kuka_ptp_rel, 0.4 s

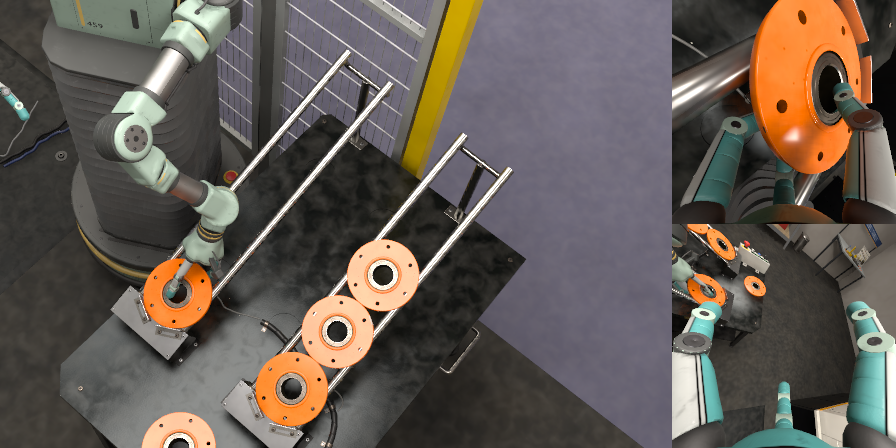R joints 92 56 -56 138 -132 84 -77, 472 -127 554, 70 53 -49, 67 -71 19, 142, tips 0 -82 147, 71 41 147, -71 41 147. L joints 89 -19 139 109 -24 -75 59, 489 256 80, 39 -21 -90, 79 -43 44, 43, tips 0 69 151, 7 -6 144, -9 -5 147. Torso joints 406. Base. Camera 1279 578 2052, -45 -1 -89, -19 98 9

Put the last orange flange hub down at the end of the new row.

R: PTP_REL {A1 0.15, A2 -0.15, A3 -0.06, A4 0.06, A5 -0.11, A6 0.18, A7 0.11}
L: PTP_REL {A1 -0.02, A2 0.07, A3 0.00, A4 -0.02, A5 0.01, A6 -0.07, A7 -0.01}
L: GRIP(19.5)
L: SET_thumb({thumb_x 0.0, thumb_y -26.7, thumb_z -3.2})
L: SET_index({index_x -4.7, index_y 2.4, index_z 1.6})
SET_base({forward 0.0, left -0.1, turn_left -0.04})
